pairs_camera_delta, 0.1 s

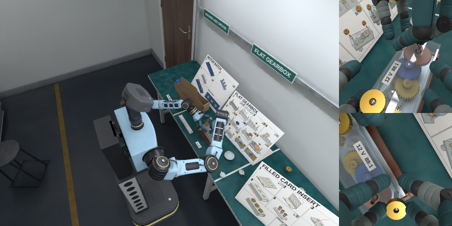R 324 132 1389, 6 53 85, 100 3 -9, 7, tips 19 -12 130, 19 11 129, -19 18 131, -19 -18 131. L 273 96 1436, 69 73 4, -62 62 -48, 75, tips 19 45 131, 19 -46 131, -19 -40 132, -19 39 132. Base. Camera 1259, -4 -64 -76

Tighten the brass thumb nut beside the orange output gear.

R: position x=-4 y=+0 z=-1 rotation rx=-0.6 ry=-8.7 rz=-10.3 grip=+16 thumb thumb_x=+0 thumb_y=-8 thumb_z=+1 index index_x=+0 index_y=+10 index_z=+2 middle middle_x=+0 middle_y=+2 middle_z=+0 ring ring_x=+0 ring_y=-3 ring_z=+0 | L: position x=+0 y=+1 z=+0 rotation rx=+0.0 ry=-0.4 rz=-0.4 grip=-1 thumb thumb_x=+0 thumb_y=+0 thumb_z=+0 index index_x=+0 index_y=+0 index_z=+0 middle middle_x=+0 middle_y=+15 middle_z=-1 ring ring_x=+0 ring_y=-14 ring_z=-1 | base forward=+0 left=+0 turn_left=+0.0
